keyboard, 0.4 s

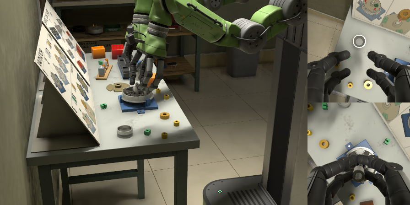R -63 472 1349, -12 95 -30, -93 0 36, 0, tips 18 -8 142, 18 2 140, -18 16 146, -18 -17 146. L -41 454 1165, -30 94 -16, -49 0 87, 30, tips 18 23 147, 18 -23 147, -18 -23 147, -18 23 147. Base. Camera 605, 0 40 91, 100 1 0

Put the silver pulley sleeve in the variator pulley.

R> z12 thumb 0 -23 11 index 0 31 17 middle 0 31 19 ring 0 -31 18
